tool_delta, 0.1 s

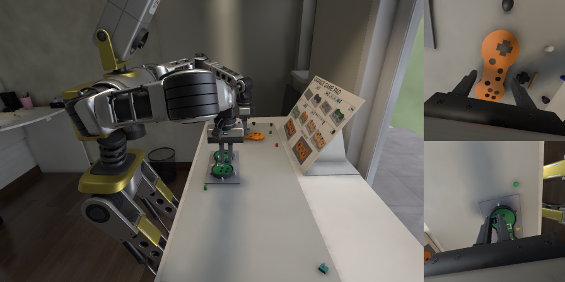R 24 383 649, 0 100 0, -100 0 9, 13. L 127 418 980, 0 100 0, 12 0 99, 74. Base. Camera 470, -3 43 90, 100 7 0

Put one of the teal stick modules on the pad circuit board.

R460519501500499501487 L500500500 B500500500
